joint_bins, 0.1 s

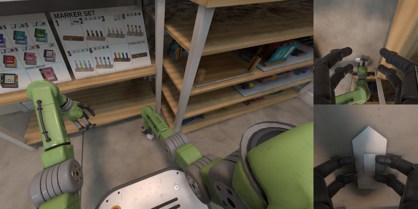R joints -9 15 31 30 25 -91 -42, 555 -133 7, 0 -3 -100, 20 98 -3, 31, tips 19 -23 131, 18 24 131, -18 22 131, -18 -23 131. L joints 7 0 82 35 80 -152 -114, 551 191 321, 5 -24 -97, 100 5 3, 50, tips 18 33 147, 18 -33 146, -18 -33 146, -18 33 147. Torso joints 33. Base. Head -19 50. Camera 105 -25 876, 61 -21 -77, -32 -95 0

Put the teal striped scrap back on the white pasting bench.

128 128 128 128 128 128 128 61 128 128 128 128 128 128 128 128 128 128 128 128 128 128 128 128 128 128 128 101 128 128 128 128 128 128 128 128 128 128 128 128 128 128 128 128 128 128
